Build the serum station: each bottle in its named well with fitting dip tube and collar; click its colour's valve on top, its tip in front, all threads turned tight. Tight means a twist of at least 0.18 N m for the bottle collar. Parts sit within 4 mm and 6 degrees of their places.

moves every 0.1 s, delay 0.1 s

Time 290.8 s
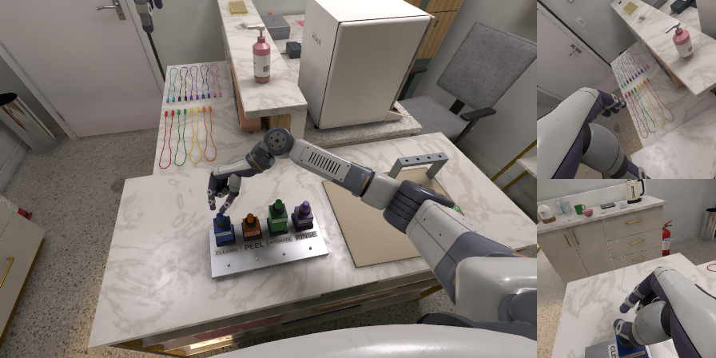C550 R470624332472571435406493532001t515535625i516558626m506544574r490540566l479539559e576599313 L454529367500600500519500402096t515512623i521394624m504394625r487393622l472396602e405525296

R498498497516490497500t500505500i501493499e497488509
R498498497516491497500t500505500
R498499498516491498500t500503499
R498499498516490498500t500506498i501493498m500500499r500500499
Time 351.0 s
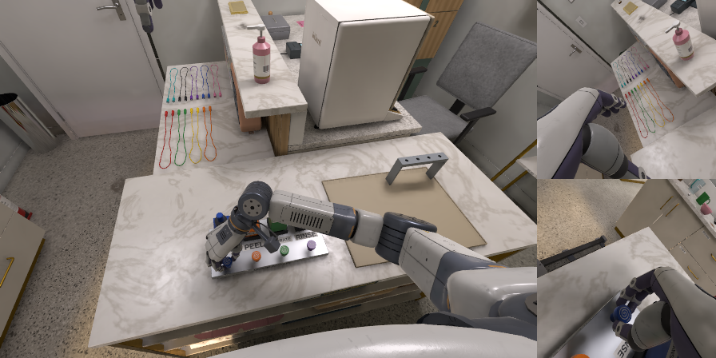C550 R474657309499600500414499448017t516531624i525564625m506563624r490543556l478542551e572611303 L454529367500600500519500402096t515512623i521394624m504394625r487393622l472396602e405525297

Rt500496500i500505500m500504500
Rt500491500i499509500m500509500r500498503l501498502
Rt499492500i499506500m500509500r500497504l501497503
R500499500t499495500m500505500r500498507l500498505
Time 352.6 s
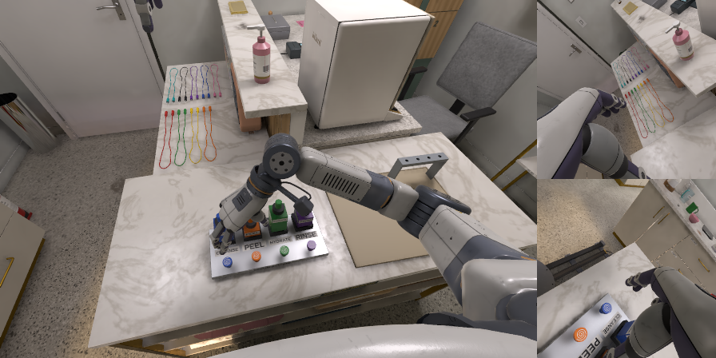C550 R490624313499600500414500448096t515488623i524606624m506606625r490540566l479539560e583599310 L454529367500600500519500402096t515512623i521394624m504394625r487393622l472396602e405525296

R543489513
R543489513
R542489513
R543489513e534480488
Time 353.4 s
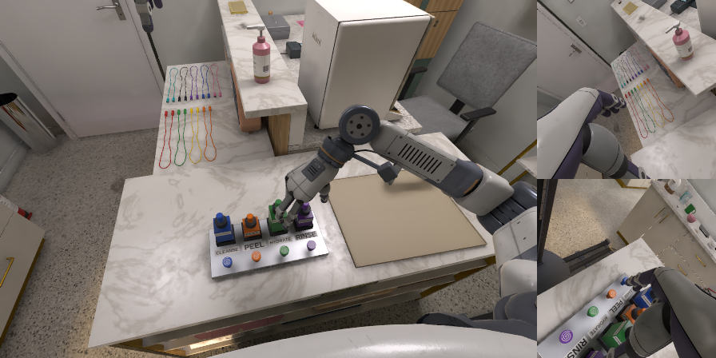C550 R528614324499600500414500448096t515488623i524606624m506606625r490540566l479539560e614584298 L454529367500600500519500402096t515512623i521394624m504394625r487393622l472396602e405525296

R543489513
R543489513
R543489513
R542489513
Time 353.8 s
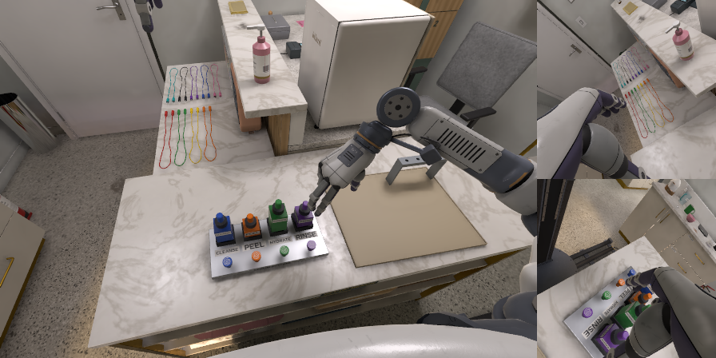C550 R546609329499600500414499448096t515488623i524606624m506606625r490540566l479539560e623576291 L454529367500600500519500402096t515512623i521394624m504394625r487393622l472396602e405525296

R542491513
R538503511
R532516509
R519524506
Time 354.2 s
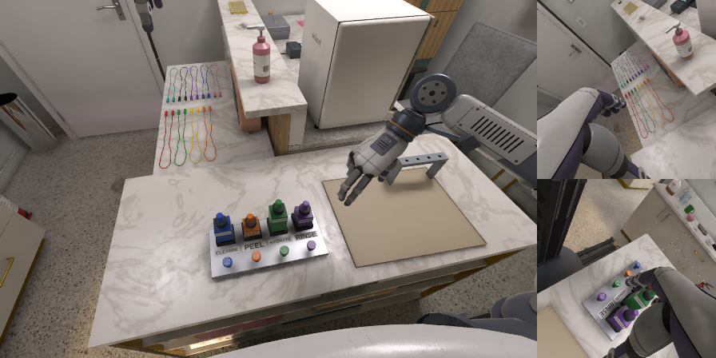C550 R560609333499600500414499448096t515488623i524606624m506606625r490540566l479539560e627572287 L454529367500600500519500402096t515512623i521394624m504394625r487393622l472396602e405525296

R508523503
R500515500
R499506499
hold
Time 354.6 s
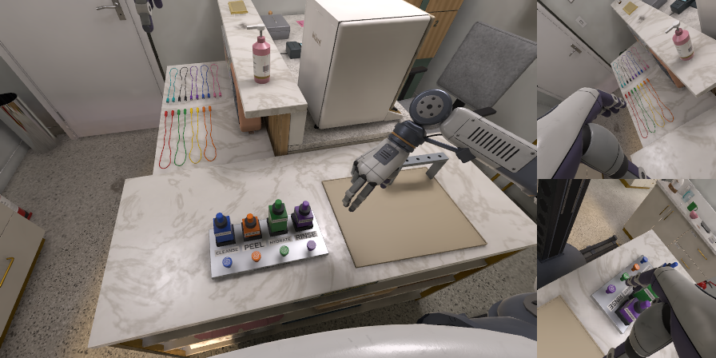C550 R563616334500600500414500448096t515488623i524606624m506606625r490540566l479539560e628572284 L454529367500600500519500402096t515512623i521394624m504394625r487393622l472396602e405525296

R500500500
hold
hold
hold
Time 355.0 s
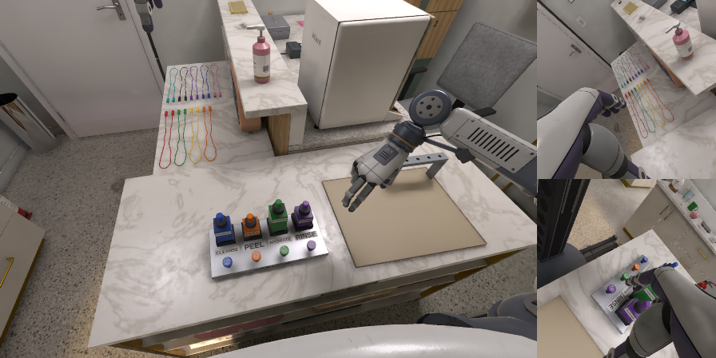C550 R563616334500600500414500448096t515488623i524606624m506606625r490540566l479539560e628572285 L454529367500600500519500402096t515512623i521394624m504394625r487393622l472396602e405525296

hold
hold
hold
hold
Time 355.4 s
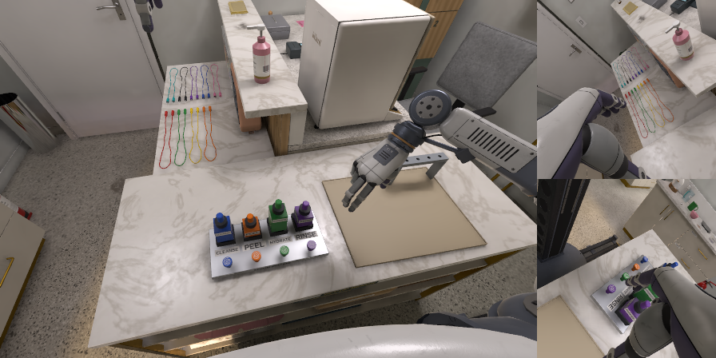C550 R563616334500600500414500448096t515488623i524606624m506606625r490540566l479539560e628572285 L454529367500600500519500402096t515512623i521394624m504394625r487393622l472396602e405525296

done
